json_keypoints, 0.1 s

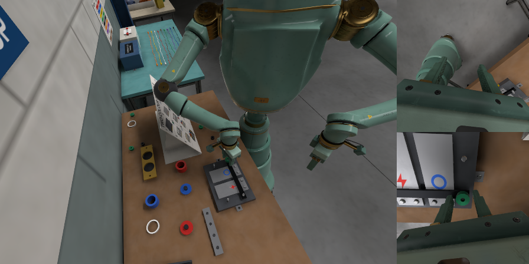R 334 -112 50, 0 0 -100, -71 -70 0, 41. L 337 225 142, -1 0 -100, 84 -54 0, 66. Base. Camera 802 -66 806, -61 -23 -76, -24 97 -10
{"right": {"points": [334.0, -111.9, 170.4, 355.6, -90.8, 50.3, 312.4, -133.5, 50.4]}, "left": {"points": [337.9, 225.1, 262.2, 373.4, 201.9, 142.1, 301.2, 248.0, 142.4]}, "base": [0.0, 0.0, 0.000]}

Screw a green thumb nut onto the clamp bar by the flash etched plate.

{"right": {"points": [332.2, -113.9, 189.0, 353.7, -92.8, 68.9, 310.5, -135.4, 69.0]}, "left": {"points": [337.9, 225.1, 262.2, 373.4, 202.0, 142.1, 301.2, 248.1, 142.4]}}
